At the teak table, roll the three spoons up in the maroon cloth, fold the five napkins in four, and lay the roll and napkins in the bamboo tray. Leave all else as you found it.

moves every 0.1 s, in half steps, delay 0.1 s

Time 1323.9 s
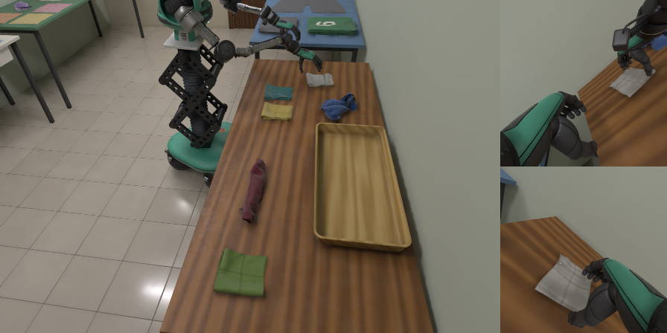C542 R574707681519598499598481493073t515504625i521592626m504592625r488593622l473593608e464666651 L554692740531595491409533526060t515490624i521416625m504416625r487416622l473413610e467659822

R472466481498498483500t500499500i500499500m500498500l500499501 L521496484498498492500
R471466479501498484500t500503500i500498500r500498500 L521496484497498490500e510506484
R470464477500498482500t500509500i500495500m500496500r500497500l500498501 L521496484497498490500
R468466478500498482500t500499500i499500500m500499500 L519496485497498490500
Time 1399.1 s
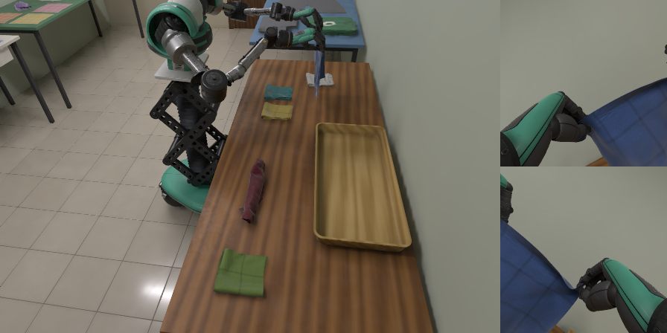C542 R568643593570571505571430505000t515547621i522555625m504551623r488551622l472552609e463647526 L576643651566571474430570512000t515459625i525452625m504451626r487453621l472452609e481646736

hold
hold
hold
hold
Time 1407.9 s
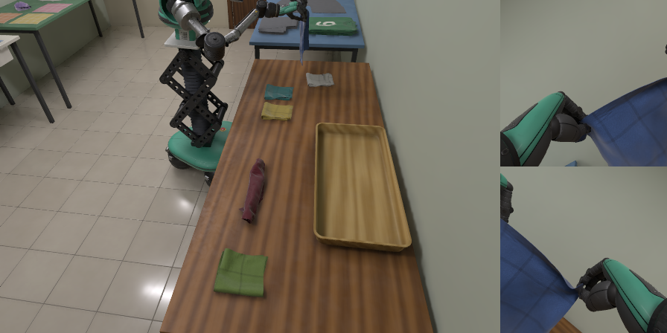C542 R561643686570571504571430505000t515547621i522555625m504551623r488551622l472552609e456647619 L569643743566571473430570512000t515459625i525452625m504451626r487453621l472452609e474646829

hold
hold
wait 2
R499502498 L499502498
R501506497 L501506497
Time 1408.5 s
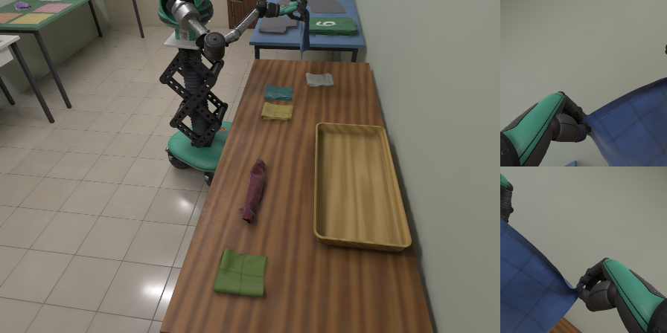C542 R561643686570571504571430505000t515547621i522555625m504551623r488551622l472552609e456647619 L569643743566571473430570512000t515459625i525452625m504451626r487453621l472452609e474646829

R502512495 L502514495
R503518492501502502500 L503518492501498502500
R503524489 L501524488
R503528489499502503500 L501526488503498501500
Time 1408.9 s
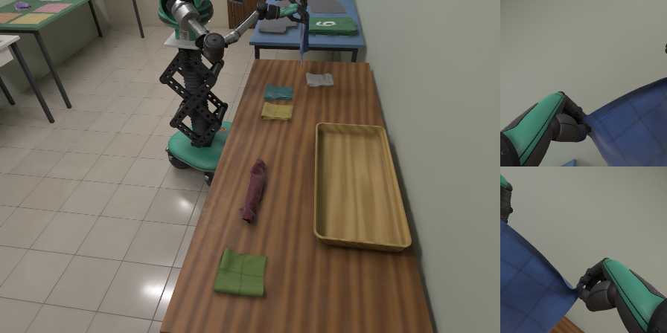C542 R561646684570571504571430504000t515547621i522555625m504551623r488551622l472552609e455647619 L570646742565571474429569512000t515459625i525452625m504451626r487453621l472452609e474647828

R503530489499502503500 L502532490504498503500
R504532491499502503500 L503534489
R504534491 L502536490504500503500
R503534492500502504500 L502534490
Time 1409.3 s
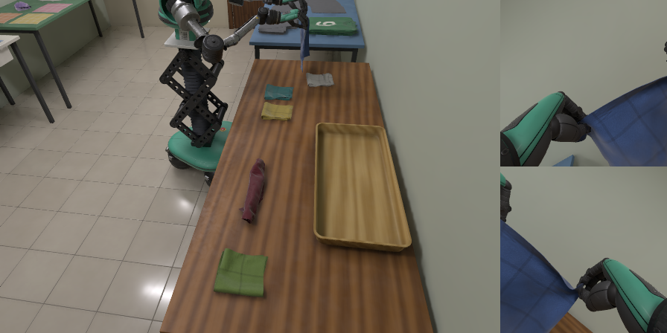C542 R562652682569573503573431504000t515547621i522555625m504551623r488551622l472552609e454649619 L570652740565572476428568513000t515459625i525452625m504451626r487453621l472452609e475650826

R501532493 L501532493504500503500
R500532496500500504500 L500532496
R497532499 L497530499504498503500
R493528499500500504500e494502497 L491530500502498504500
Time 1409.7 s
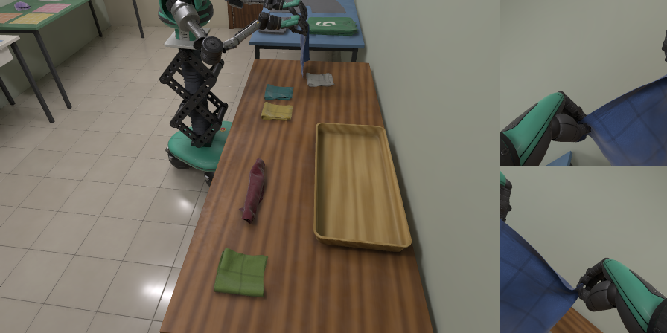C542 R563659681567574503574433503000t515547621i522556625m504551623r488551622l472552609e452651619 L570659739563574478427567514000t515459625i525452625m504451626r487453621l472452609e474653824

R483530502500500504500e491502496 L485530501503500505500
R477530503499500507500 L477532503503500505500
R469532505499500507500 L471530504505500504500e488498515
R466530504499500507500 L464530505503500505500
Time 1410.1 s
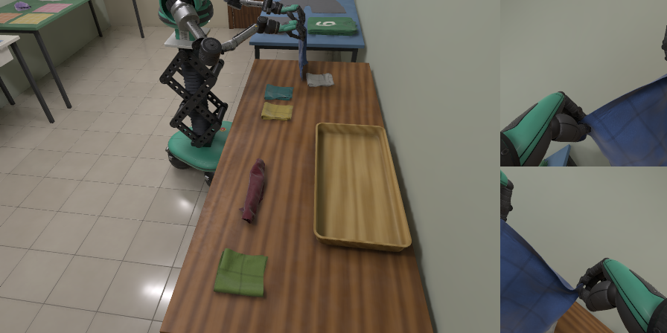C542 R559665681564577502577436504000t515547621i522556625m504551623r488551622l472552609e450652619 L567665739561576479425564515000t515459625i525452625m504451626r487453621l472452609e473654824

R463532506499500507500 L463530506504502507500
R461532507499500507500 L460532505504502507500
R458532506500500509500 L458532506504500507500
R458530506500500509500 L457532504504500507500
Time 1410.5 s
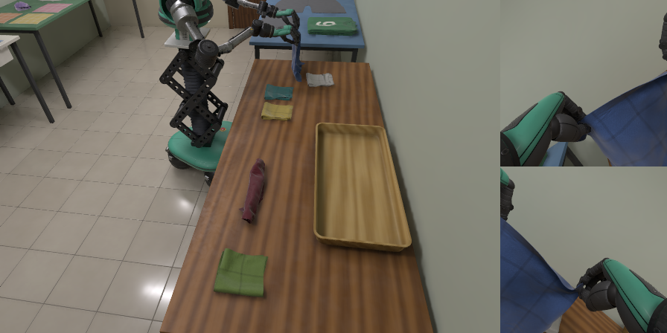C542 R551672683560580502580440504000t515547621i522556625m504551623r488551622l472552609e446654617 L559672740558579481422561517000t515459625i525452625m504451626r487453621l472452609e469654828

R460530505499500507500 L460530505505500509500
R463530506499500507500 L463530506504500507500
R464530505499500507500e485500492 L466528504504500507500
R466528504500500509500e487498493 L466528504504500507500
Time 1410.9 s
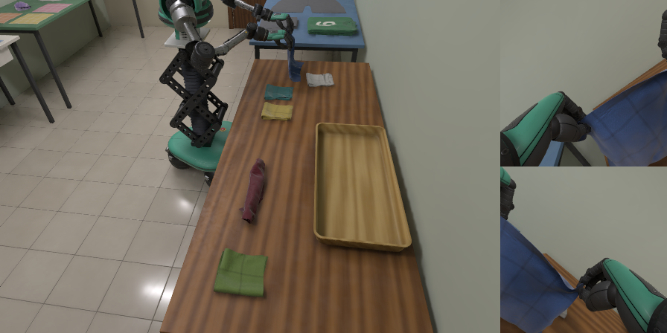C542 R543678684556583502583444504000t515547621i522556625m504551623r488551622l472552609e442655616 L551678741554583483419556518000t515459625i525452625m504451626r487453621l472452609e465655830

R466528504500500509500e486500494 L466528504504500507500
R466530504500500509500e485502497 L466528504504502507500
R466528504499500507500e485502497 L466528504504502507500
R466528504499500507500e487504496 L466528504506500508500
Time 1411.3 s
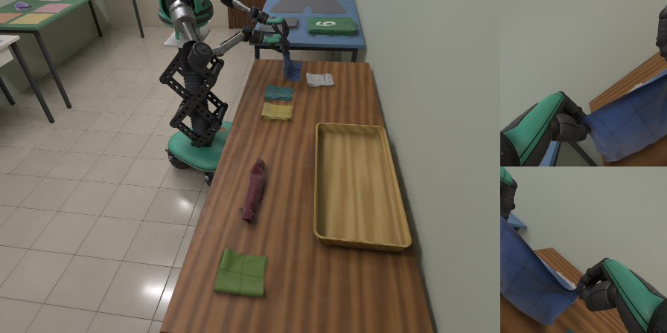C542 R536684684551586502586449504000t515548621i522556625m504551623r488551622l472552609e439655614 L544684742550585485417552520000t515459625i525452625m504451626r487453621l472452609e462655832

R467526506499500507500e487504496 L463528503505500509500
R467528506500500509500e487504496 L466526504504500507500
R466524504500500509500e487502498 L467524506504500507500
R466526504500500509500e487502496 L466526504504500507500
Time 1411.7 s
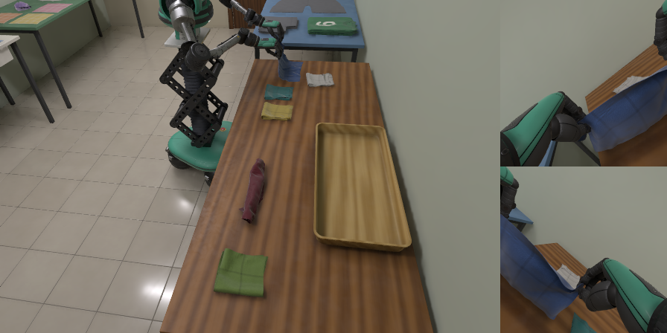C542 R529689685547588502588453504000t515548621i522556625m504551623r488551622l472552609e436656614 L537690743545588487414547522000t515459625i525452625m504451626r487453621l472452609e460655834

R467524506499500507500e487502498 L468524503504500507500
R469522505499500507500 L470522502504500507500
R469522505499500507500 L471522504504500507500
R469524505499500507500 L469524505502500508500
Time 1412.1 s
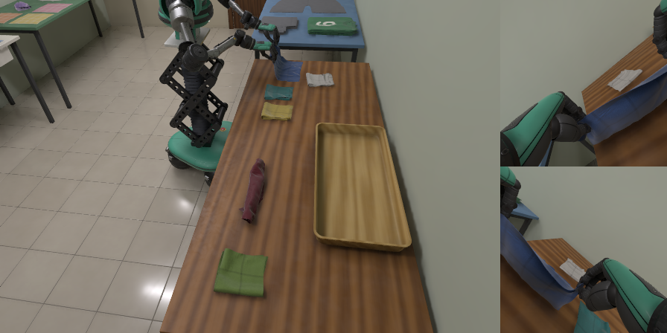C542 R523694686542591502591458504000t515548621i522556625m504551623r488551622l472552609e434656613 L530694744541591489412542523000t515459625i525452625m504451626r487453621l472452609e458655835

R469524505499500507500 L467524506502500508500
R466524504499500507500 L466522504501500506500
R466522504500500509500 L466524504501500506500
R466522504500500509500 L466524504502500508500
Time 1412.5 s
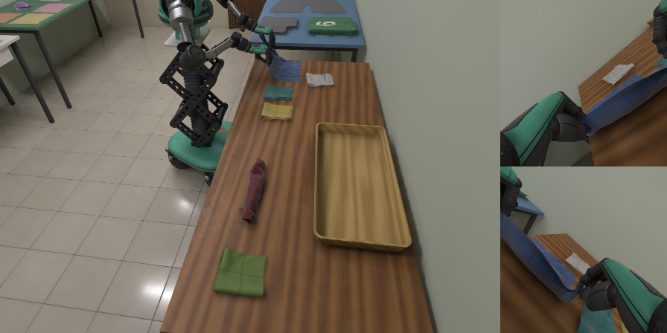C542 R516699687538593501593462504000t515548621i522556625m504551623r488551622l472552609e431657613 L524699745537593490410538523000t515459625i525452625m504451626r487453621l472452609e455655836

R469522505499500507500 L469522505502500508500e495494507
R471520506501500506500 L471518504503500505500
R475516504500500504500 L475516504503500505500
R479514502500500504500 L479514502501500506500
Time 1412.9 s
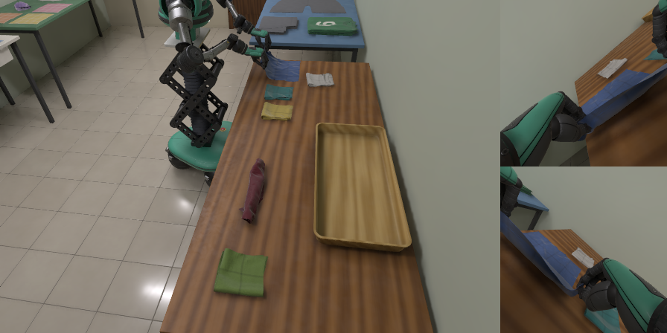C542 R510704688533594502594467504000t515548620i522556625m504551623r488551622l472552609e428658612 L517704746532594492409533524000t515459625i525452625m504451626r487453621l472452609e454654837

R485510501 L485510501
R489508501499500503500 L489508501
hold
hold
